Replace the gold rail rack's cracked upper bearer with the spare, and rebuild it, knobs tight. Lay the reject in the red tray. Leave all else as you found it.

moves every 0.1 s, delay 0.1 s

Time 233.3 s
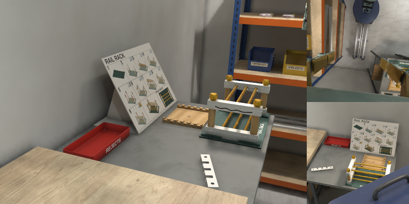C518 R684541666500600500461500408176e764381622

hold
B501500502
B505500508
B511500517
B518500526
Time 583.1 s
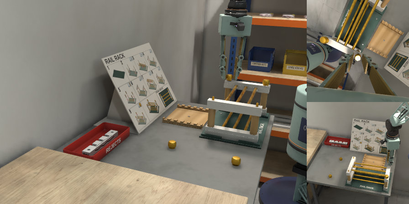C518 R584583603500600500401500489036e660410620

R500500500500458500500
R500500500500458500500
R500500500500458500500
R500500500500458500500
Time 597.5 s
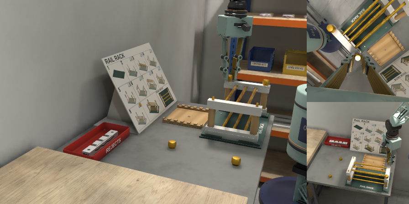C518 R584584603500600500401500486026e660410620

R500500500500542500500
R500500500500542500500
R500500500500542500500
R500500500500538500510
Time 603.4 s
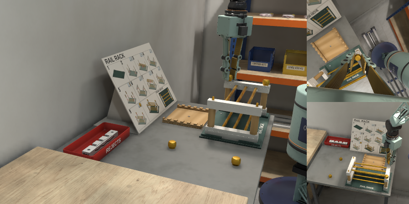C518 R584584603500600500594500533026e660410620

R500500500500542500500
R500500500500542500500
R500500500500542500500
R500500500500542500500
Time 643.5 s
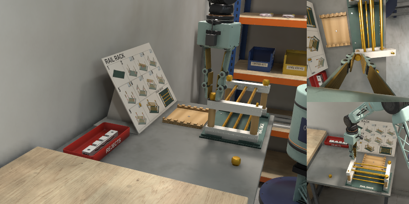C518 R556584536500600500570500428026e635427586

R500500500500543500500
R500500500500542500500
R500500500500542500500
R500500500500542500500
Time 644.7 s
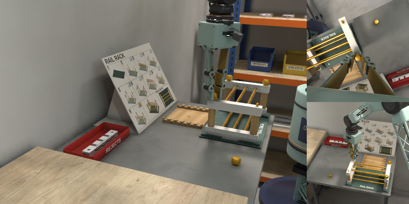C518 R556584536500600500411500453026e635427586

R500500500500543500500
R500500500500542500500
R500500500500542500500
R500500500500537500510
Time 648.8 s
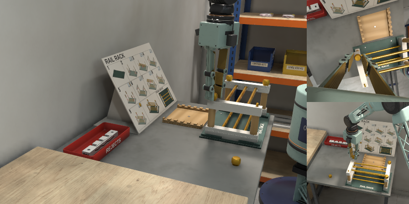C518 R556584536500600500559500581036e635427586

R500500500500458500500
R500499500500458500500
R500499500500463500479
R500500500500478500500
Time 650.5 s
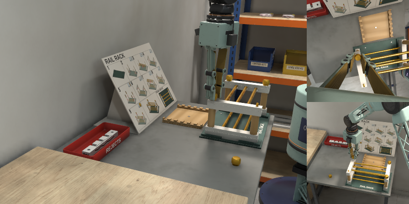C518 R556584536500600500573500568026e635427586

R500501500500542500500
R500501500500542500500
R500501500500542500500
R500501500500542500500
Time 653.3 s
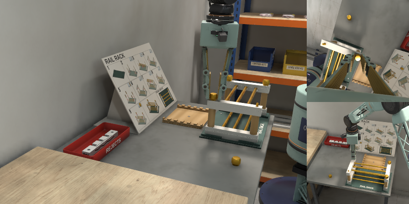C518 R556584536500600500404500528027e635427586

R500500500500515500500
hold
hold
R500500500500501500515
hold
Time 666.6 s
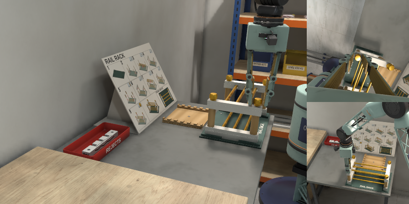C518 R591583522500600500403500523036e655420582

hold
hold
R500500500500483500500
R500500500500465500500
R500500500500457500500
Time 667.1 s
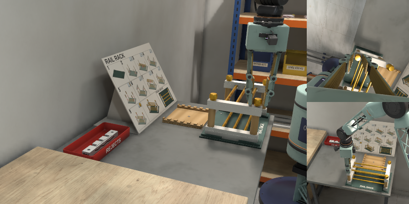C518 R591583522500600500401500515036e655420582

R500500500500458500500
R500500500500458500500
R500500500500458500500
R500500500500458500500
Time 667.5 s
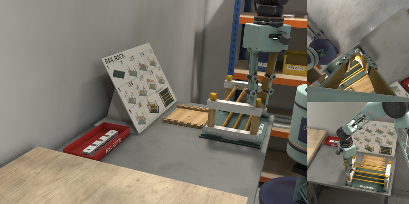C518 R591583522500600500411500454036e655420582

R500500500500458500500
R500500500500458500500
R500500500500458500500
R500500500500458500500
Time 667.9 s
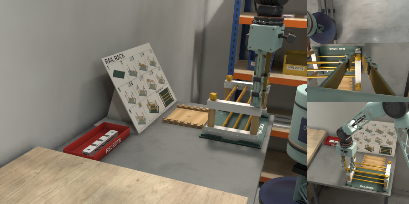C518 R591583522500600500454500411036e655420582

R500500500500458500500
R500500500500458500500
R500500500500458500500
R500500500500458500500
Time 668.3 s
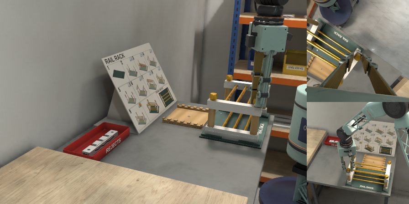C518 R591583522500600500522500403036e655420582

R500500500500458500500
R499500500500458500500
R499500500500458500500
R500500500500458500500
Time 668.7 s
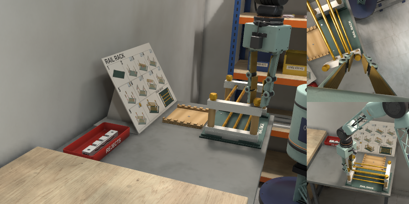C518 R591583522500600500569500428036e655420582

R501500500500458500500
R500500500500458500500
R500500500500458500500
R500500500500458500500
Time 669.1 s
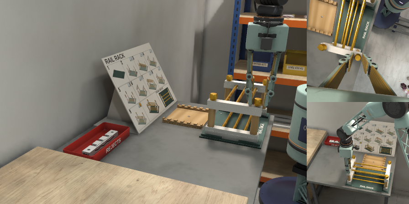C518 R591583522500600500598500482036e655420582

R500499500500458500500
R500500500500458500500
R500500500500458500500
R500500500500458500500
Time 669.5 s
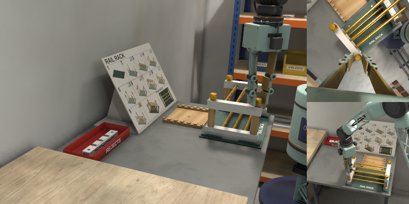C518 R591583522500600500591500542036e655420582

R500500500500458500500
R500500500500458500500
R500500500500458500500
R500500500500458500500
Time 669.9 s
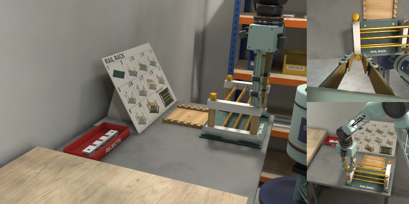C518 R591583522500600500542500591036e655420581

R500500500500458500500
R500500500500458500500
R500499501500462500479
R500500500500477500500
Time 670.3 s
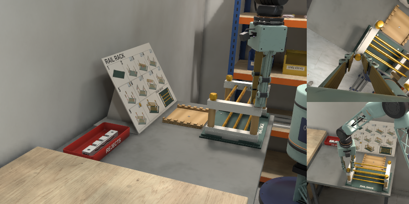C518 R591583522500600500482500598036e655420582

R500500500
hold
hold
hold
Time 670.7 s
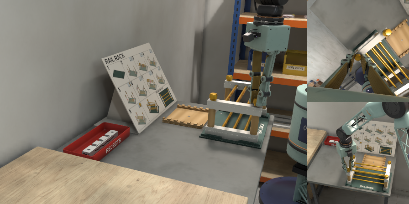C518 R591583522500600500469500595027e655420581

R500500500500500500500
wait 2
R500500500500517500500
R500500500500534500500
R500500500500542500500
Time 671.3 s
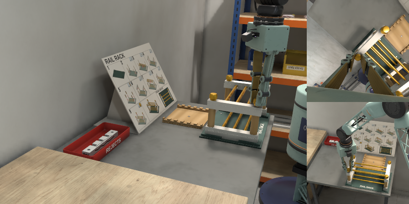C518 R591583522500600500493500600026e655420582

R500500500500542500500
R500500500500543500500
R500500500500542500500
R500500500500542500500
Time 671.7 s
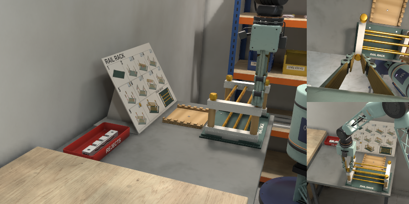C518 R591583522500600500552500585026e655420582

R500500500500542500500
R500500500500542500500
R500500500500542500500
R500500500500542500500
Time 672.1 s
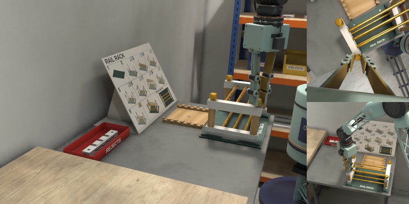C518 R591583522500600500592500539026e655420582

R500500500500542500500
R500500500500542500500
R500500500500542500500
R500500500500542500500
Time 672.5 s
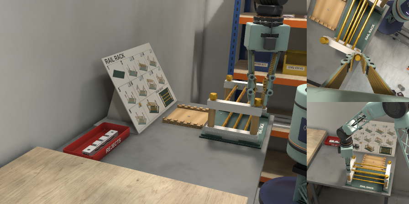C518 R591583522500600500598500478026e655420582

R500500500500542500500
R500500500500543500500
R500500500500542500500
R500500500501542500500
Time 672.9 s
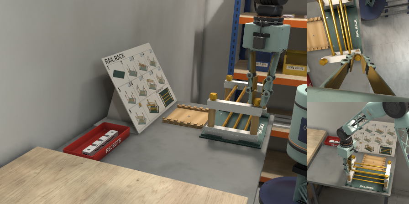C518 R591583522500600500567500425026e655420582

R500500500501542500500
R500500500500542500500
R500500500500542500500
R500500500500542500500
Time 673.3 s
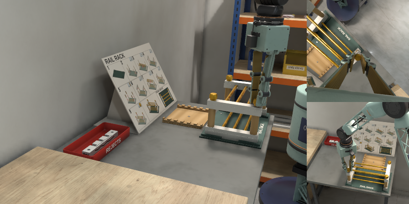C518 R591583522500600500511500401026e655420582

R500500500500542500500
R500500500500542500500
R500500500500543500500
R500500500500542500500
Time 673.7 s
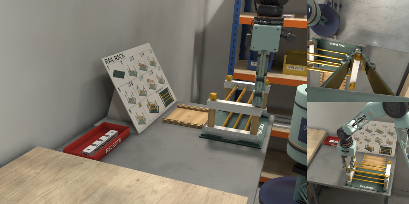C518 R591583522500600500451500413026e655420582

R500500500500542500500
R500500500500542500500
R500500500500543500500
R500500500500542500500
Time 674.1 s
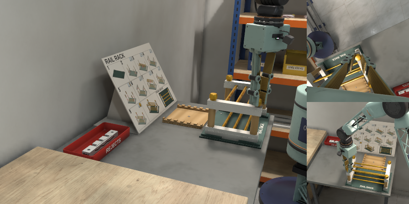C518 R591583522500600500409500458026e655420582

R500500500500542500500
R500500500500542500500
R500500500500537500510
R500500500500522500500
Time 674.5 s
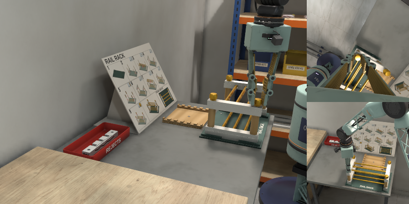C518 R591583522500600500401500515027e655420582

R500500500500509500500
hold
hold
hold
hold
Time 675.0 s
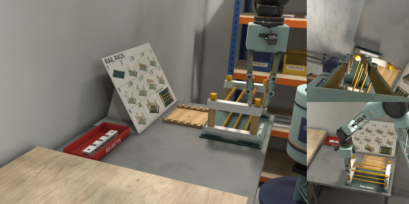C518 R591583522500600500403500523037e655420582

R500500500500482500500
R500500500500465500500
R500500500500458500500
R500500500500458500500
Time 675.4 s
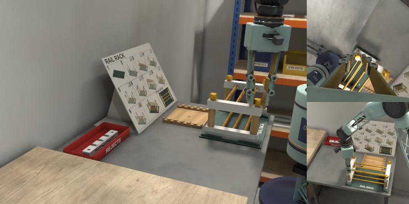C518 R591583522500600500401500483037e655420582

R500500500500457500500
R500500500500457499500
R500500500500458499500
R500500500500458500500
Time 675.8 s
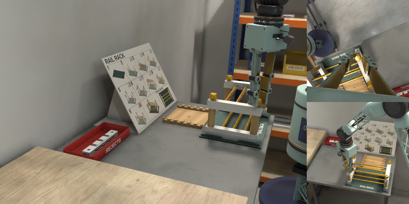C518 R591583522500600500430500429037e655420582

R500500500500458500500
R500500500500458500500
R500501500500458500500
R500500500500458500500
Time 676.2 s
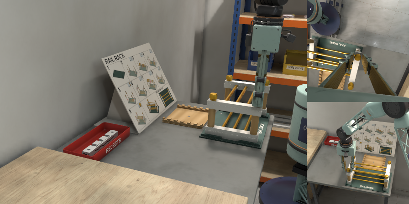C518 R591583522500600500484500401037e655420582

R500500500500458500500
R500500500500459500500
R500500500500458500500
R500500500500458500500
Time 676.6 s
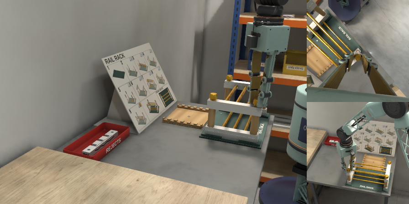C518 R591583522500600500545500410037e655420582

R500500500500458500500
R500500500500458500500
R500500500500458500500
R500500500500458500500
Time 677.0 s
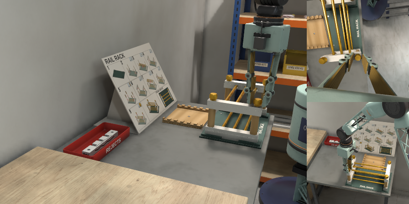C518 R591583522500600500588500453037e655420582

R500500500500458500500
R500500500500458500500
R500500500500458500500
R500500500500458500500
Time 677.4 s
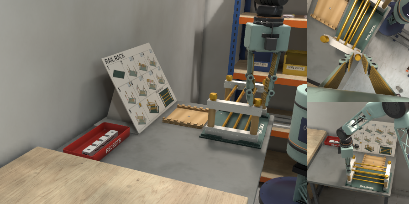C518 R591583522500600500599500513037e655420582

R500500500500458500500
R500500500500458500500
R500500500500458500500
R500500500500458500500
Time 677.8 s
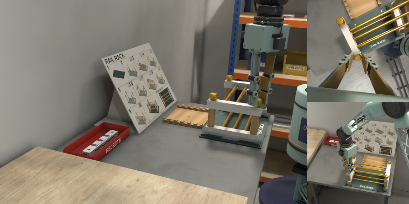C518 R591583522500600500578500562037e655420581

R500500500500458500500
R500500500500458500500
R500500500500458500500
R500500500500458500500
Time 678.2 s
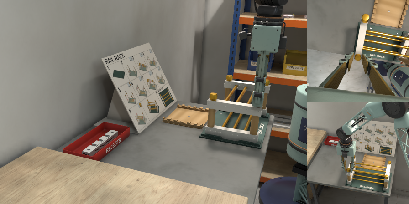C518 R591583522500600500520500598037e655420581

R500500500500458500500
R500500500500463500478
R500500500500478500500
R500500500500492500500
